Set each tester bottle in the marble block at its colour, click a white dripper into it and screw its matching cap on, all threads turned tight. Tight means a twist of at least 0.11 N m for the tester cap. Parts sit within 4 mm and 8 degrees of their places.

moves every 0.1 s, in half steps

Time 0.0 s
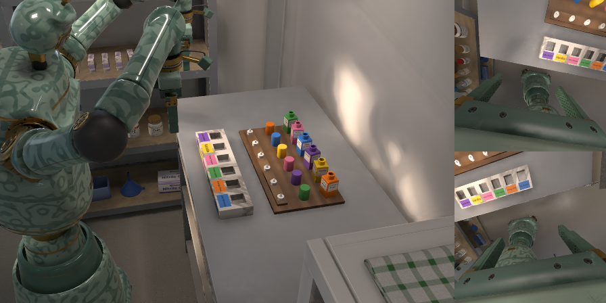C536 R468642477500600500519500402110e445611413 L467653579500600500518500402110e413614625

hold
R498498499
R498494499
R498488499e494486499 Le499496502
R497482501e491478500 L498500499e499492502
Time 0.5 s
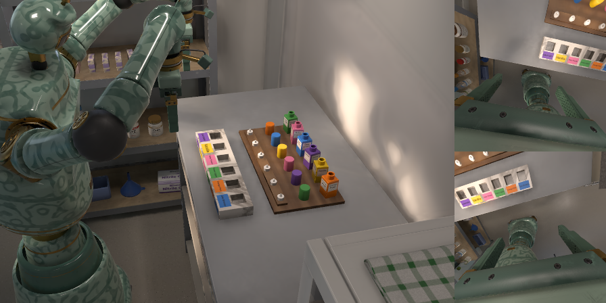C536 R468641477500600500519501402110e444610413 L467653579500600500518500402110e413614625

R497478501e491472500 Le499492502
R497476501e490472502 Le498492504
R498472499e490468502 Le498488504
R498466499e490464502 L500502500e498488504
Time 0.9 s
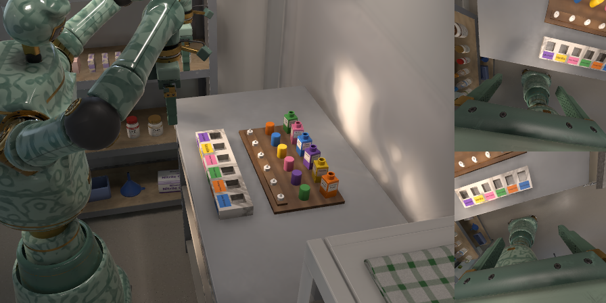C536 R468636477500600500519501402110e442604413 L467653579500600501518500402110e413612625

R498462499e488460501 Le498486504
R497462501e489458503 Le496484503
R499460502e489456503 Le496482503
R500456500e487454503 Le496484503
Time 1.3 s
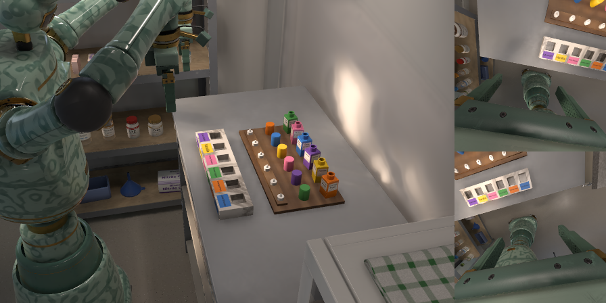C536 R467628477500600501519501402110e440595414 L467653579500600501518501402110e413608625

R500454500e487452503 Le496484503
R498454499e487452503 Le497482501
R500454500e489452503 Le497482501
R500456500e489452503 Le497482501
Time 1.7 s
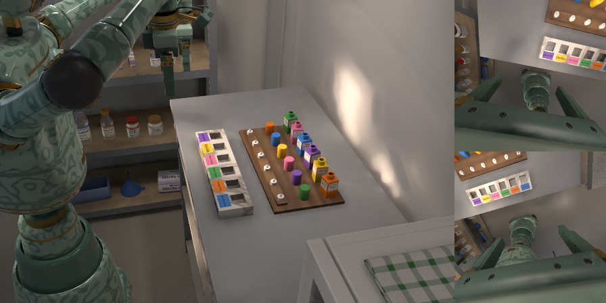C536 R468618477500600501519501402110e437585415 L467653579500600501518501402110e412604625

R500456500e489452503 Le497482501
R498456499e492454503 Le496482500
R497460501e493456501 L498498499e496480500
R500462500e493456501 Le496480500
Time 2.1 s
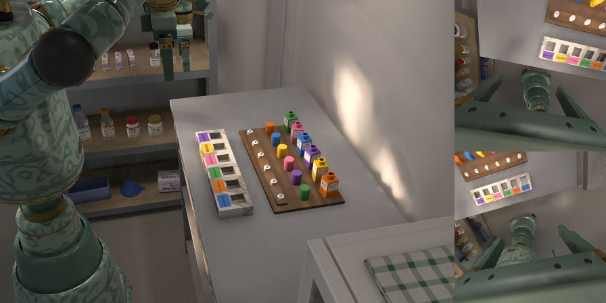C536 R468609477500600500519500402110e435574415 L467653579500600501518501402110e412600625

R500466500e493460501 Le497482501
R500470500e495466502 Le497486501
R500472500e495472502 L499498502e497488501
R500476500e496476503 Le497490501
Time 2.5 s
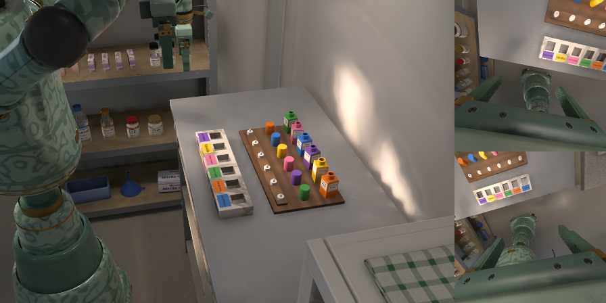C536 R468603477500600500519501402110e434567416 L467653579500600501518501402110e411597625

R500480500e496480503
R500486500e497486501 L498496499
R498492499e497490501
hold
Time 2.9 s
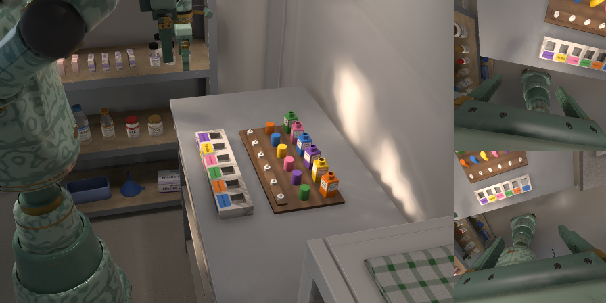C536 R468600477500600500519500402110e434564416 L466653579500600501518501402110e411596625

hold
hold
B501499498
B503497492
R500498500 B507495484
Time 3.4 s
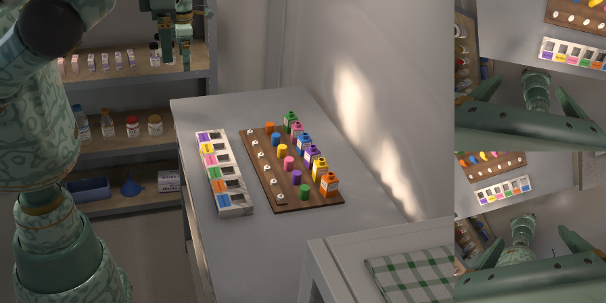C536 R468600476500600500518500402110e433564415 L467653578500600501517500402110e413596624

B510492475
B513489467
B516486461
L499498497 B519484454
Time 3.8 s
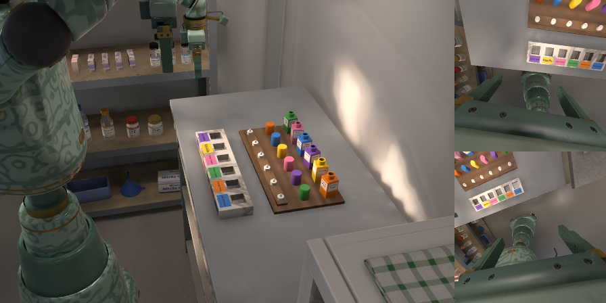C536 R471599462500600500509500400110e431564405 L479653564500600500508500400110e429596615

B521482448
B523481443
B524480440
B525478437
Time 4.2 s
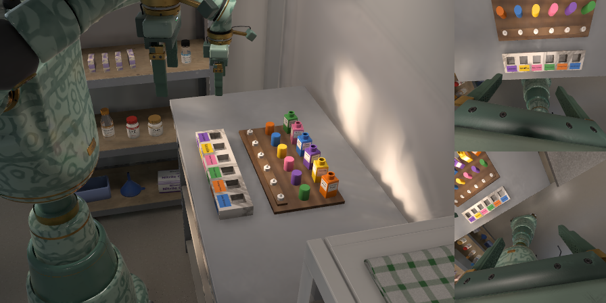C536 R472600438500600500493500400110e423564388 L498653537500600501492501400110e456596596

B526477434
B526477434
B526477434
B525478437
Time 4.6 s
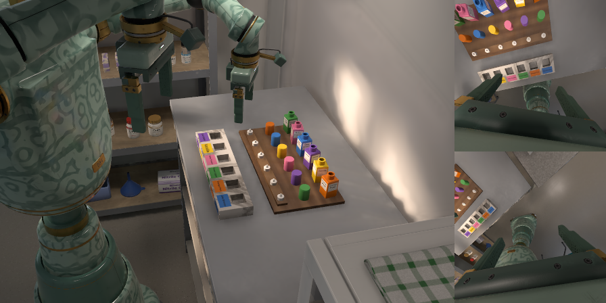C536 R469600409500600501473501404110e411564370 L513653501500600501473501404110e484596567

B524479439
B523480443
B521481447
B519484453
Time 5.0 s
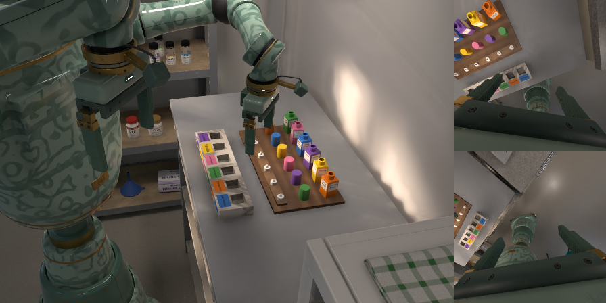C536 R461600384500600501457501410110e397564356 L520653468500600501457501410110e502596537

B517486459
B514489467
B510491474
B507494481
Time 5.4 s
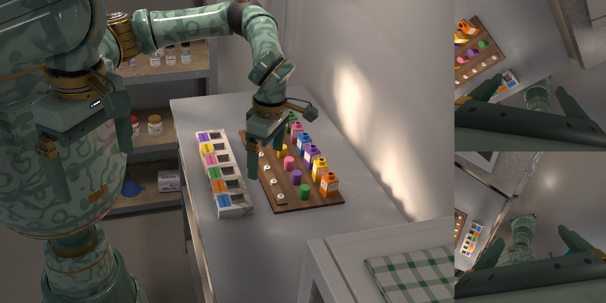C536 R454600370500600501448501415110e388564348 L522653447500600501448501415110e511596518

B504497490
hold
hold
hold
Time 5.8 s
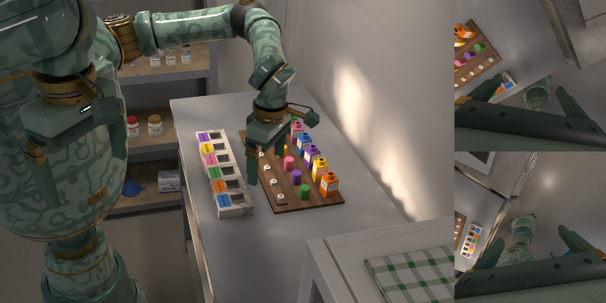C536 R453600368500600500447500415110e387564347 L522653444501600500446501416110e513596515

hold
hold
hold
hold
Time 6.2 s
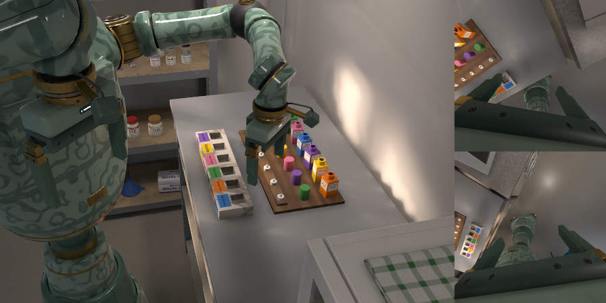C536 R453600368500600500447500415110e387563347 L522653444501600500446501416110e513596515

L512510533500494500460
L525522565500488500460
L536532588500482500460
L540534597500478500480
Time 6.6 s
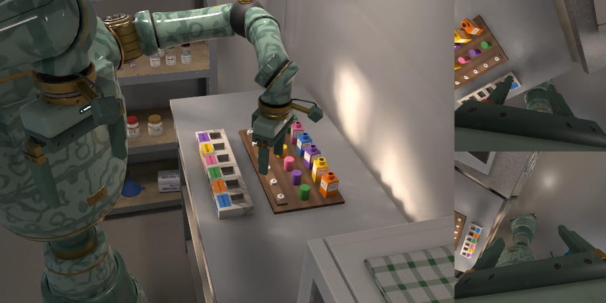C536 R453600368500600500447501415110e387564347 L526657455501600500453501412062e512598525

L539536599500474500500
L538536596500474500500
L540536597500474500500
L542536598500474500500
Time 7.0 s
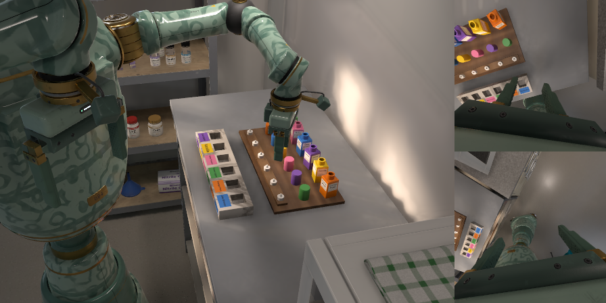C536 R453600368500600500447501415110e387564347 L534665476500600500470500405050e507603542

L542536598500474500500
L540538597500474500500
L540538597501474498500
L539536594501476498500
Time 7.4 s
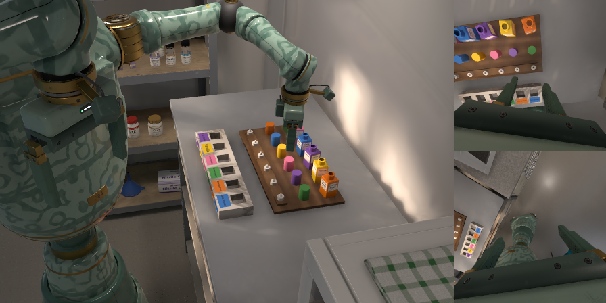C536 R453599368500600500447501415110e387564347 L543673497500600500489500401050e501607555

L540538597500476500500
L540538597500474500500
L540540597501474498500
L541540595501474498500
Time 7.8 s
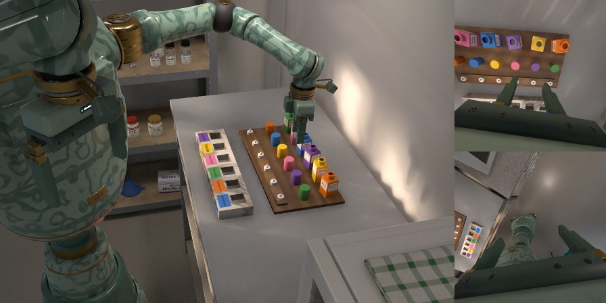C536 R453599368500600500447500415110e387564347 L551681517500600500507500400050e496610561

L541542595500474500500
L539542594500476500500
L537544589501480498500
L534544583501484498500
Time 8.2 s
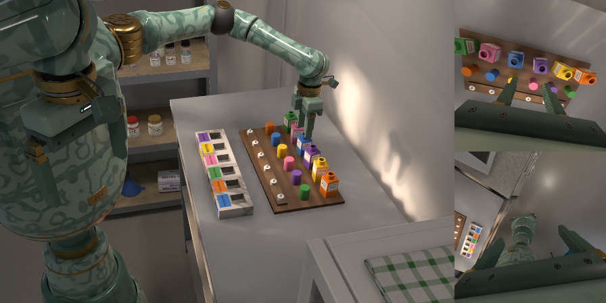C536 R453599368500600500447500415110e387564347 L559691538500600500525500403050e495613562

L527540561
L518532539
L509518518
hold
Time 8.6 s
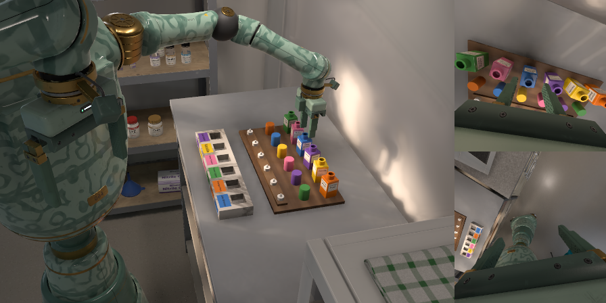C536 R453600368500600500447500415110e387564347 L563697547500600500528500404050e497616560

hold
hold
hold
L496508500e500498500
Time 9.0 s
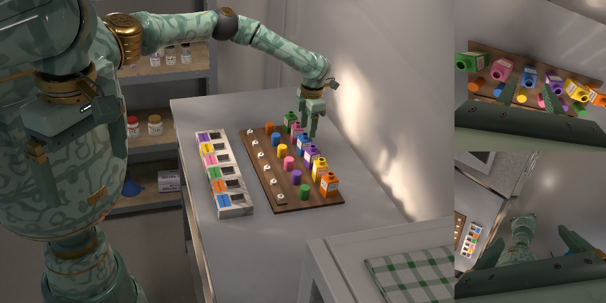C536 R453599368500600500447500415110e387563347 L563697548500600500528500404050e497616560

L493520501e498498499
L493532501e504506493
L496540500
L497540501
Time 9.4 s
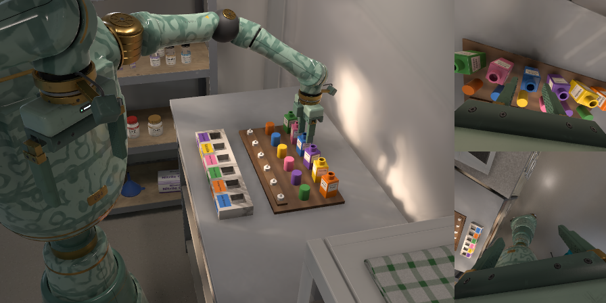C536 R453599368500600500447500415110e387563347 L562704548500600500528500404050e498617558

L498534499
L500522500
L500510500
L500504500
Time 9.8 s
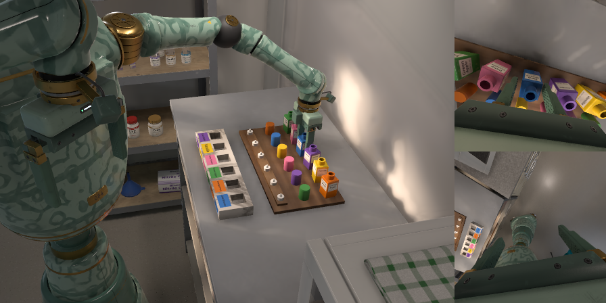C536 R453600368500600500447500415110e387563347 L561709548500600500528500404050e499619556

hold
hold
L499498502500500500479
hold
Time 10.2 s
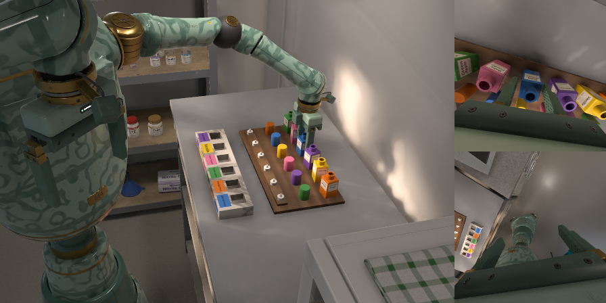C536 R453599368500600500447500415110e387563347 L562709548500600500528500404046e499620556

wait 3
L498498499500500500492
hold
hold
L500498500500500500504
hold
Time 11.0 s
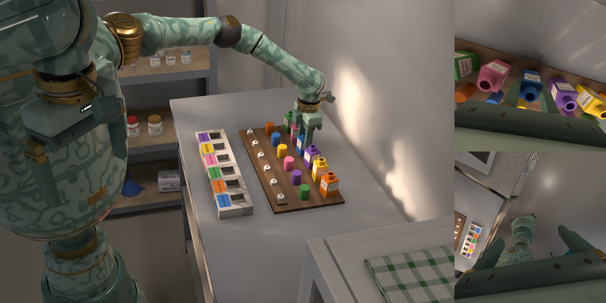C536 R453599368500600500447500415110e387563347 L561709548500600500528500404035e499619556

L496482495
L489454490
L473438473500502500500
L452444448
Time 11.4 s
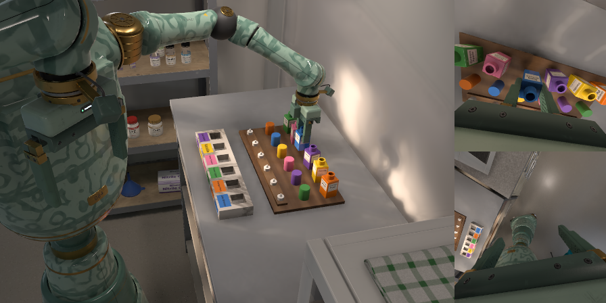C536 R453599368500600500447500415110e387563347 L558700543501600500527500404035e496615561

L435458430499502502500
L428474422499502502500
L425482419499504502500
L426488421
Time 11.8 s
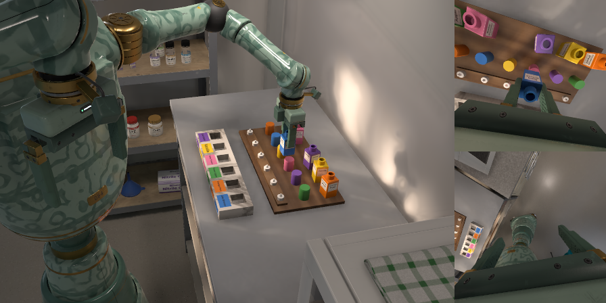C536 R453600368500600500447500415110e387563347 L544695527501600500525500403035e491612567

L424492420499502502500
L425498419499502502500
L425500419501504503500
L424502420e520502479
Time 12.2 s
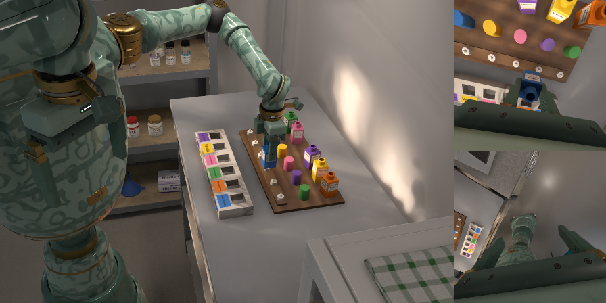C536 R453599368500600500447500415110e387563347 L528694510501600501524501403035e492612566

L426506421499502502500e527500469
L428508422499504502500e530506464
L429512423
L432516427
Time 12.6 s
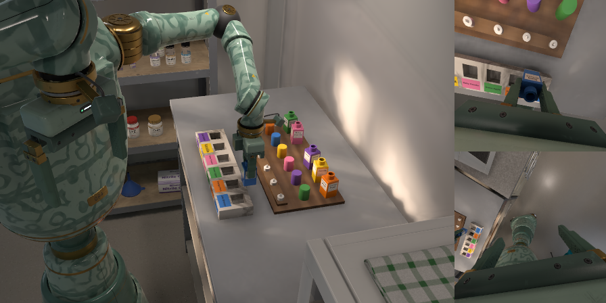C536 R453599368500600500447500415110e387564347 L514696493500600501522501402035e498614559

L444522442
L463526463
L482522482
hold
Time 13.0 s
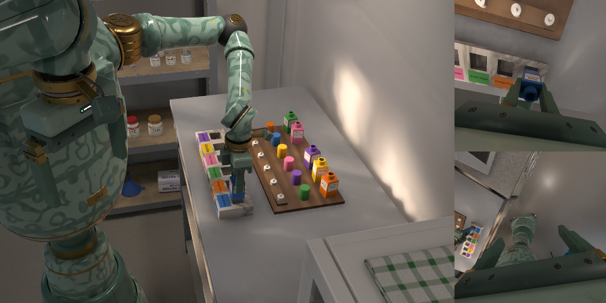C536 R453599368500600500447500415110e387564347 L507701486500600500522500402035e502617551

hold
hold
hold
hold
L504500502
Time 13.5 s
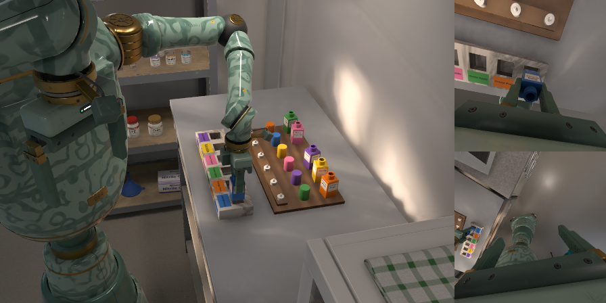C536 R453599368500600500447500415110e387564347 L507701486500600500522500402035e502617551

L507500504
L505506503
L500514500
L498524499
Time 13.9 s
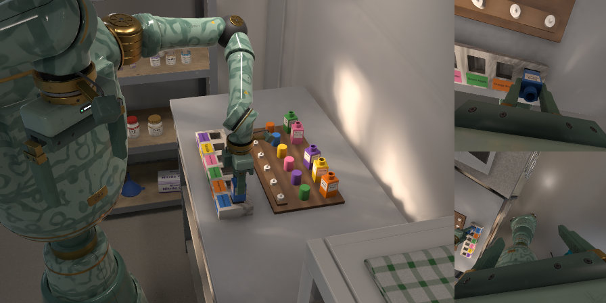C536 R453599368500600500447500415110e387564347 L508704486500600500522500402035e502618551

L500528500
L500526500
L500522500
L500512500
